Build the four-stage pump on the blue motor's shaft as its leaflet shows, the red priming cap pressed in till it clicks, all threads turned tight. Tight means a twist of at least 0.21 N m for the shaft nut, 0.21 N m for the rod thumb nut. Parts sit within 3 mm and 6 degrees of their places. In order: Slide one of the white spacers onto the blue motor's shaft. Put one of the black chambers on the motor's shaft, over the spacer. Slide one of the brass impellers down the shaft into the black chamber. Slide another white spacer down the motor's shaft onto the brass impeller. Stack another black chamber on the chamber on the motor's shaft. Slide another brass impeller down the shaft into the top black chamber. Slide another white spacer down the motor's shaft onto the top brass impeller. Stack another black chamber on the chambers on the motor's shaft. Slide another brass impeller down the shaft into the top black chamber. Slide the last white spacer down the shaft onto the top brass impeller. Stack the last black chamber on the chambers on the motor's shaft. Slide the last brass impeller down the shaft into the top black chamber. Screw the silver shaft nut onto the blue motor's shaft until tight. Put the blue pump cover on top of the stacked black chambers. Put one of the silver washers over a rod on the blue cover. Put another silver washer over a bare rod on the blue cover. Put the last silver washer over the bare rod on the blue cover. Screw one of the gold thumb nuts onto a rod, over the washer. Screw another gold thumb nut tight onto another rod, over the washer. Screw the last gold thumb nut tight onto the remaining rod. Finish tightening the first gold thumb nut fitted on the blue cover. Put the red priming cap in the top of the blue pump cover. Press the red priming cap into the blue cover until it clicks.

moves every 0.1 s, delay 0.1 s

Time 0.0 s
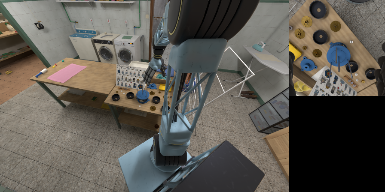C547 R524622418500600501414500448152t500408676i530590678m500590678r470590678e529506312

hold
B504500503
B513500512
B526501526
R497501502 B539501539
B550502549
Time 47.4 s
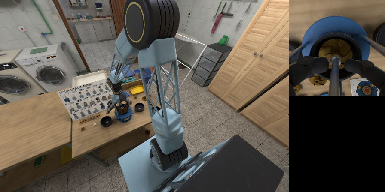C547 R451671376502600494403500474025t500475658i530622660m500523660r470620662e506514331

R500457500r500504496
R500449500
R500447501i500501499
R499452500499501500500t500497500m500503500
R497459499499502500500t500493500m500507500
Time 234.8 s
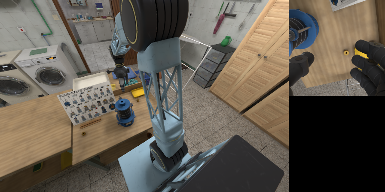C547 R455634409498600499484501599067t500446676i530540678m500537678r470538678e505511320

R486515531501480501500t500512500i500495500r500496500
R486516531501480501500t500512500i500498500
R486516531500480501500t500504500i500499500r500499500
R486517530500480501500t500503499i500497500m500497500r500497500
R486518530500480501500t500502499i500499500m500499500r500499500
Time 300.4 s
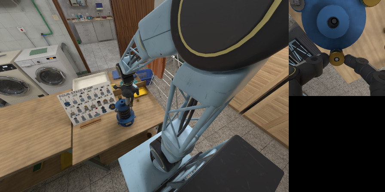C547 R476639365500600500524500597024t500475675i530594676m500522678r470598675e528503286

R500500499500544500500
R500500499500544500500
R501500498500544500500
R500500499500543500500
R500500499500543500500
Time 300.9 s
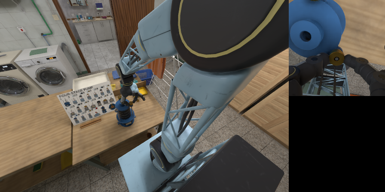C547 R476639364500600500584500554024t500475675i530594676m500522678r470598675e528502286

R500500499500543500500
R500500499500543499500
R500500499500543499500
R500500499500543500500t500505499m500493498
R500501499500543500500t500501500m500501500
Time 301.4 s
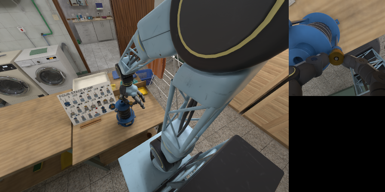C547 R475639364500600500598500482024t500474676i530594676m500521678r470598675e527502286

R500500499500538500500t500500499
R500500500500524499500t500500499m500502500
Rt500500499
Rt500499500i500502499m500502500r500502499
Rt500497500i500504498m500504500r500503498
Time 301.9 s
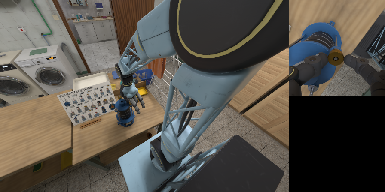C547 R475639364500600500581500442028t500472675i530594676m500523678r470598675e527503286

R500500500500499500500
R500500500500487500500r500502499
R500499500500471501500i500510495r500509495
R500498500500460501500t500501500i500517490m500501500r500515490
R500498501500456500500r500516489
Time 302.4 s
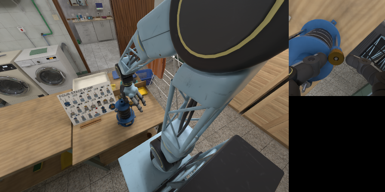C547 R475639364500600500593500464033t500470675i530602672m500527678r470604672e527503286

R499499500500455500500t500499501i500511493r500512491
R499500500500455500500i500507496
R500499500500456500500t500497501i500505497r500503498
R501499501500456500500i500504497r500503498
R501499501500457500500t500499500i500504496r500504497
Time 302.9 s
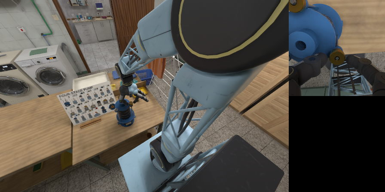C547 R475638364500600500592500540034t500470676i530618662m500527678r470619661e528503285

R501500501499457500500i500505496r500504497
R500501501499456500500t500502500i500505496m500499500r500504497
R499502501500456500500t500505500m500496500
R500502500500456500500
R500501500500456500500t500505500m500495500
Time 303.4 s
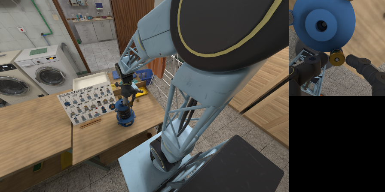C547 R475639365500600500538500592030t500472676i530624657m500526678r470625657e527503286

R500500501499456501500t500501500m500499500
R499500500499457501500t500503499i500498501m500494498r500499501
R500500500500475500500t500507497i500494505m500490496r500496504
R500500500500507500500t500509496i500493506m500486495r500491507
R501500500500533500500t500509497i500492506r500491507
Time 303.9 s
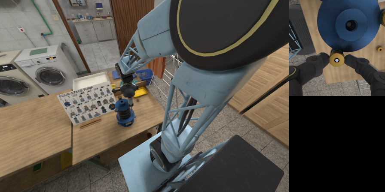C547 R475639365500600500479500598025t500475676i530621660m500523677r470622659e527503287

R501500500500544500500t500509497i500492506m500486496r500492506
R500499499501545499500i500492506r500492506
R501499499500545499500i500492505r500492505
R501500499500544500500i500492505r500492505
R501500499500544500500i500492505r500492505
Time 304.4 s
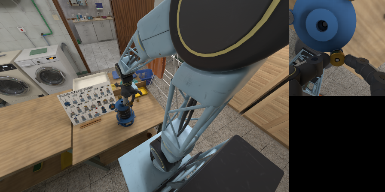C547 R475639365500600500551500586024t500476675i530609669m500523678r470609669e527503286

R501500499500544500500i500492505r500492505
R501500499500544500500i500492505r500493504
R501500499500544500500
R501500499500544500500
R501500499500544499500
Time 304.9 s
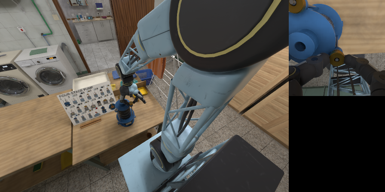C547 R475639365500600500596500526024t500475675i530598675m500522678r470599675e527503286

R500500499500543499500t500507498m500490497r500499500
R500500499500543500500t500503499m500497499
R500500499500544500500t500500499i500501500m500501500r500501500
R500499499500532500500t500499500
R500499500500500500500m500501500
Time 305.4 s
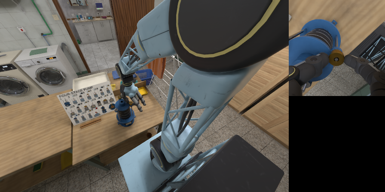C547 R475639365500600500588500453026t500473675i530599675m500523678r470599675e527503286

R501499500500471500500t500499500m500501500
R501498500500457500500t500498500i500499500m500503500
R500498500500455500500t500498500
R500498500500456500500t500497500
R500499500500456500500
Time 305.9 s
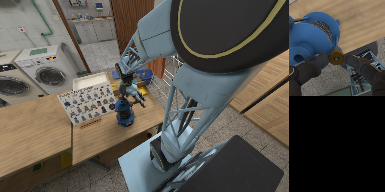C547 R475638365500600500600500504031t500472675i530598676m500526678r470600675e527503286

R500500500500456500500t500499500i500511493m500501500r500510494
R501500500500456500500i500515491r500517489
R500501500499456500500i500516490m500501500r500517489
R500501501499456500500i500516489r500515489
R500502501499456501500t500503500i500514489m500497500r500511491
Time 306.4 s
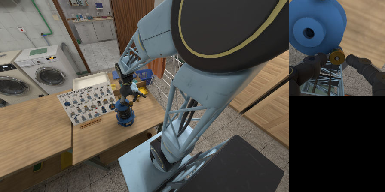C547 R475638365500600500569500572034t500470676i530613666m500527678r470616665e528503286

R500501500500456501500t500504500m500495500
R500501500500456500500
R499501500500457500500t500504500m500495500
R499501501500457500500t500504501m500500499
R500500500500464500500t500501500m500497499
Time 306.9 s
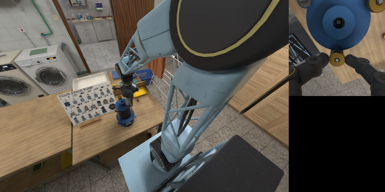C547 R475639365500600500500500600027t500474676i530625657m500524679r470624657e527503286

R501499500500493500500t500503499i500498501m500492498r500499501
R501500500500524500500t500507497i500494505m500486496r500494505
R500500500500542500500t500508497i500492506m500484495r500490508
R500500499500545500500t500510497i500492506m500485495
R500500499500545500500i500492506r500492506
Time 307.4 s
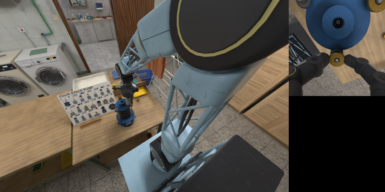C547 R475639365500600500516500599024t500475675i530618662m500523678r470618663e527503286

R501500499500544500500i500492505r500492505
R501500499500544500500i500492505r500492505
R501500499500544500500i500492505r500492505
R501500499500544500500i500492505r500492505
R501500499500544500500i500492505r500492505
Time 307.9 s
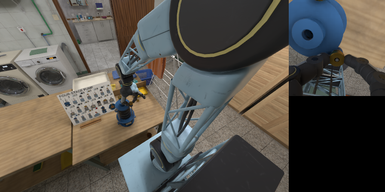C547 R475639365500600500580500560024t500475676i530607670m500522678r470606671e527503286

R501500499500544499500i500492504r500493504
R501500499500544499500i500492504
R500500499500543500500t500509497i500494503m500486496
R500500499500544500500t500504499i500499500m500493498r500500499
R500500499500544500500t500499500i500504498m500499500r500502499
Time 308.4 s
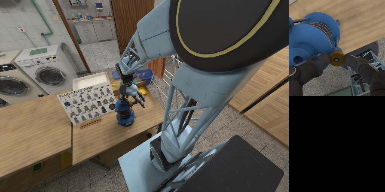C547 R475639365500600500599500487024t500475676i530596676m500522678r470598675e527503286

R500500499500540499500m500501500
R500499499500513500500
R500499500500481500500t500499500m500501500
R501498500500460500500m500502500
R501498500500455500500t500496500m500504500
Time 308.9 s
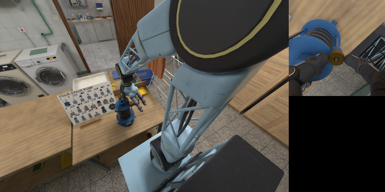C547 R475639365500600500594500467028t500473676i530600673m500524678r470601674e527503286

R500498500500456500500
R500499500500456500500t500496500
R500500501500456500500t500497500
R501500500499456500500t500499500i500507496r500507496
R500501500499456500500i500514492r500515491
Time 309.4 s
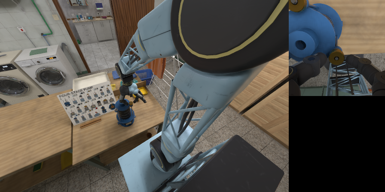C547 R475638365500600500591500542035t500469676i530600673m500527678r470601674e528502285

R499501500500456500500t500501500i500516490r500515490
R500501500500456501500t500503500i500518487m500497500r500518486
R500501501500456501500t500506500m500494500
R500501501499457500500
R499501501500457500500t500505500i500503497m500495500
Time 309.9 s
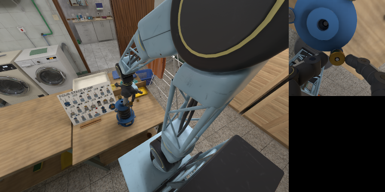C547 R475639365500600500535500594029t500472676i530623659m500524678r470620661e527503286

R499501500500456500500t500501500m500497499
R500500500500457500500t500504498i500498501m500492497r500502498
R501500500499481500500t500507497i500494505m500487495r500497502
R501500500500514500500t500509497i500492506m500484494r500493505
R501500499500537500500i500492506r500492506
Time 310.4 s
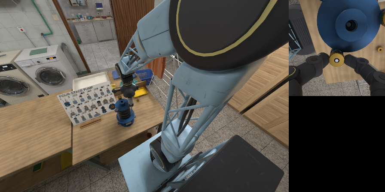C547 R475639365500600500487500599024t500475675i530619661m500522678r470616665e527503287

R501499499500544500500t500509497i500492506r500495504
R500500499500545500500i500492505r500498501
R500500499500545500500i500492505
R501499499500544500500i500492505r500499500
R501499499500544500500i500494504r500495503
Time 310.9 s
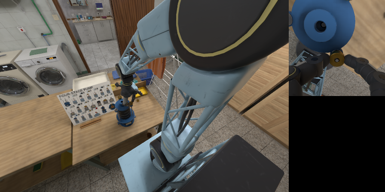C547 R475639365500600500553500585024t500475675i530609668m500522678r470609670e527503286

R501499499500544499500i500494504r500493504
R501500499500544499500i500493504r500493504
R501500499500544500500i500493504
R501499498500544500500i500493504r500496502
R500499499500544500500
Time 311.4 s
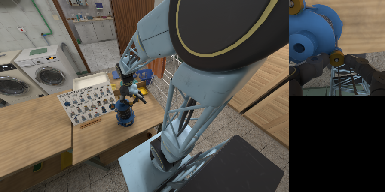C547 R475639365500600500597500524024t500475675i530599674m500522678r470601674e527503286

R500500499500544499500t500506498i500498501m500491497
R500500499500544499500t500501500i500502499m500498500r500501499
R500500499500544500500t500499500i500503498m500501500r500502499
R500500499500534500500
R500500499500518500500t500499500m500501500
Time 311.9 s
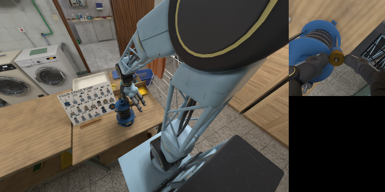C547 R475639365500600500586500450027t500473676i530598675m500523678r470601674e527503286

Rm500501500
Rt500498500m500503500
Rt500497500m500503500
hold
R500500501500497500500i500502499r500501499
R500499500500483500500t500500499i500512493m500502500r500512493
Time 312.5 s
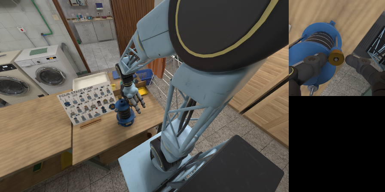C547 R475639365500600500582500443033t500470676i530599674m500526678r470601674e527503286

R500498500500468500500t500501500i500519489r500516490
R501498500500459500500t500501500i500519488r500516489
R501498500500457500500t500500501i500514490
R500498500500457500500r500505496
R499499499500457500500t500498501r500505496
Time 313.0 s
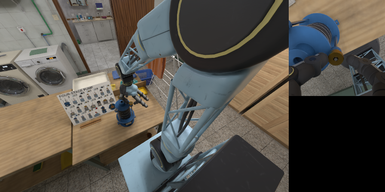C547 R475638365500600500600500498033t500472676i530620661m500528678r470617664e527503286

R500499500500457500500t500498500
R501500500499456501500t500499500i500502499r500505496
R500501500499456501500i500502498
R499502500500456500500r500503497
R499502501500455500500i500501499r500503497
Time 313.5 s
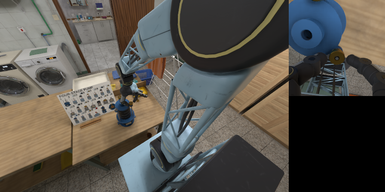C547 R475638365500600500574500568035t500470676i530623658m500528678r470622659e527503286

R500501501500455500500t500503500m500497500
R500501501500455500500t500506500m500495500r500503497
R500501500500456500500m500495500
R500501500500455500500t500506500i500502498m500495500
R500500500499456501500t500502499m500497499r500503497
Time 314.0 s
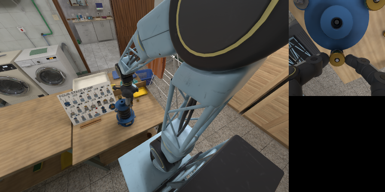C547 R475639365500600500504500600028t500474676i530623659m500525678r470621660e527503287

R500500500499477500500t500505498i500499501m500491497r500501499
R500500500500511500500t500508497i500495504m500486495r500497502
R500500500500536500500t500509497i500492506m500485495r500494505
R501499500500545500500t500510497i500491507m500485495r500493505
R501499500500546500500i500492506r500495504
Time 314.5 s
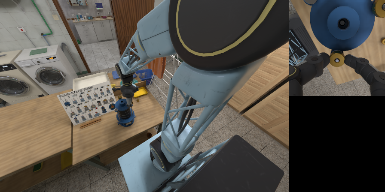C547 R475639365500600500505500600024t500476676i530616664m500523678r470614666e527503287

R501499499501545500500i500492505r500496503
R501500499501545500500i500492505r500494504
R501500499500545499500i500493504r500497502
R501499499500545499500i500492504
R501499499500545500500i500493504r500499501
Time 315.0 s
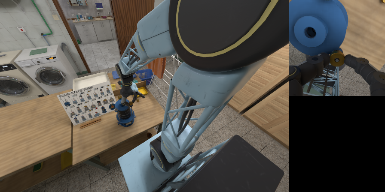C547 R475639365500600500580500561024t500476676i530604672m500523678r470608670e527503286

R501500499500545500500i500494503r500498501
R501500499500544500500i500494503
R501500499500544500500
R501499499500543500500t500509497m500487496r500499501
R501500499500543499500t500504499i500501500m500494498
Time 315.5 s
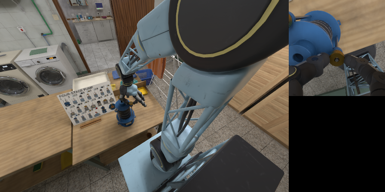C547 R475639365499600500599501488024t500475676i530596676m500522678r470606672e527503286

R500500499500543499500t500501500i500503499m500501500r500499500
R500499499500531500500t500500499
R500499499500500500500t500499500i500501499m500501500r500502499
R501499500500471500500m500501500r500502499
R501498500500458500500t500499500m500502500r500502498
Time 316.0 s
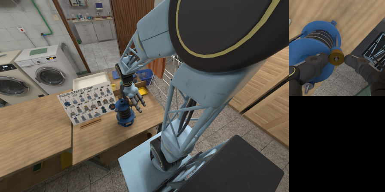C547 R475639364500600500591500458027t500473676i530598675m500524678r470601674e527503286

R501498500500456500500t500497500m500504500r500505497
R500498500500457500500t500496499m500503500r500503498
R500499500500457500500
R500499500500457500500i500505498r500503498
R501500500499456500500t500499500i500515491r500509493
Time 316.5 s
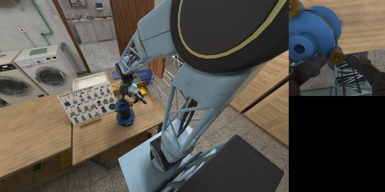C547 R475638365500600500595500532034t500470676i530598675m500527678r470606672e527502285

R500501500499455500500t500501500i500518489m500501500r500514490
R499502501499455500500i500516489r500514489
R499502500500455501500t500501500i500513490r500510491
R500501500500456501500t500502500i500509492m500496500r500506495
R501501500500456500500t500504501m500495500
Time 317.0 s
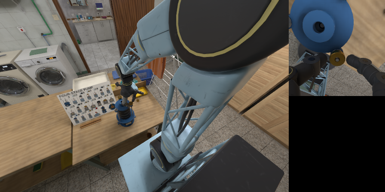C547 R475639365500600500545500590035t500470675i530620661m500528678r470619662e527503286

R500501501500455500500m500495500
R499501501500455500500t500504500m500495500
R499500500500459500500t500505500m500500499
R500499500500487500500t500503499i500499501m500494498r500501499
R501500500500520500500t500506498i500495504m500489496r500497502
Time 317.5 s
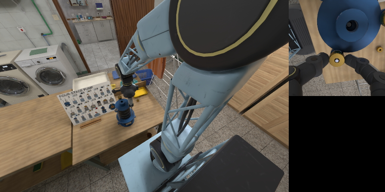C547 R475639365500600500473500596027t500474676i530624657m500525678r470623658e527503287

R501500500500541500500t500508497i500493506m500483495r500493506
R500500500500545500500i500492506m500485495r500491507
R500500499500545500500t500509497i500492506m500485495r500493505
R501500499500545500500i500492506r500494504
R501500499500545500500i500492505r500493504
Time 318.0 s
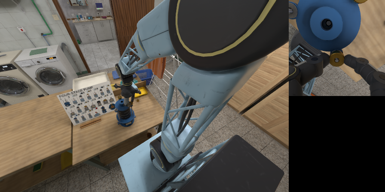C547 R475639365500600500540500592024t500475676i530615664m500522678r470612667e527503287

R501500499500545500500i500492505r500493505
R501500499500545500500i500492505r500492505
R501499499500545500500i500492504
R501499499500545499500i500492504r500500499
R501500499500545499500i500493504r500500499
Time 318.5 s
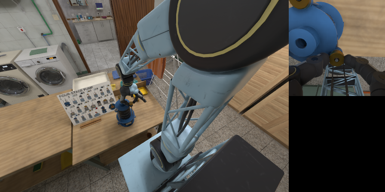C547 R475639365500600500593500536024t500475676i530603672m500522678r470602674e527503286

R500500499500544500500r500498501
R500500499500543500500t500507498m500489497
R500500499500543500500t500502499i500501499m500496499r500499501
R500500499500543499500t500500499i500503498m500501500r500502499
R500500499500532499500t500499500r500502499
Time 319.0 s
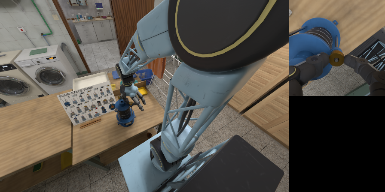C547 R475639365500600500592500461025t500474676i530598674m500522678r470601674e527503286

R500500500500516500500m500501500
Rt500499500m500501500
Rt500498500m500503500
Rt500497500m500504500
Rt500497500m500503500
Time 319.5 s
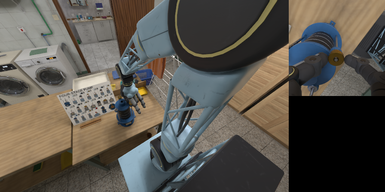C547 R475639365500600500582500442030t500471676i530600673m500525678r470603673e527503286

R500499500500496500500t500499500i500508496r500507495
R500499500500482500500i500516491m500501500r500513491
R500499500500466500500i500518489r500514490
R500498500500458500500i500514490r500514489
R500498500500456500500i500509493r500510492
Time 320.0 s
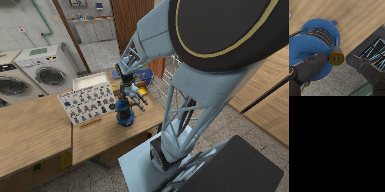C547 R475639365500600500595500470033t500471676i530617664m500527678r470615665e527503286

R499498499500456500500t500498500
R499499499500456500500r500503498
R500500500500456500500
R501500501500456500500i500500499r500501500
R500501500499456500500i500501499
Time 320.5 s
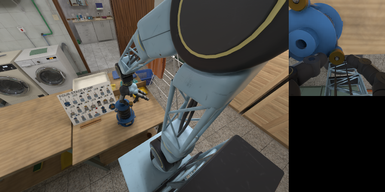C547 R475638365500600500589500545035t500470676i530623658m500528678r470624658e527503286

R500501500499457500500i500502498r500500499
R500502500500457501500i500503497r500501499
R500502500500457501500t500502500i500503497m500498500r500502498
R500501500500456500500t500505500m500495500
R500501501500456500500
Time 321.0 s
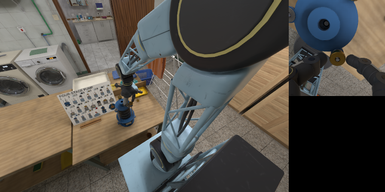C547 R475639365500600500534500594033t500470676i530621660m500527678r470622660e527503286

R500500501500457500500t500505500m500495500
R500500500499457500500t500505500m500501500
R499500500500469500500t500502500m500496499
R500500500500500500500t500505498i500501499m500490496r500499500
R501500500500529500500t500508497i500496503m500484494r500496504
